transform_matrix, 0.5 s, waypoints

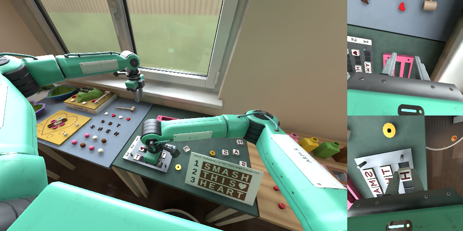R 360 145 62, 0 -1 -100, -100 8 0, 27. L 646 345 193, 1 0 -100, 100 -8 1, 40. Base. Camera 136 22 585, 71 16 -69, 22 -97 0
right matrix: -0.079 -0.997 -0.003 0.360 -0.997 0.079 -0.015 0.145 0.015 0.001 -1.000 0.062; gripper: 0.027
left matrix: 0.081 0.997 0.008 0.646 0.997 -0.081 -0.002 0.345 -0.002 0.009 -1.000 0.193; gripper: 0.040
base: 0.000 0.000 0.000

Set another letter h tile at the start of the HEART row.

right matrix: -0.079 -0.997 -0.002 0.361 -0.997 0.079 -0.011 0.145 0.011 0.001 -1.000 0.048; gripper: 0.017
left matrix: 0.081 0.997 0.010 0.646 0.997 -0.081 0.000 0.344 0.001 0.010 -1.000 0.192
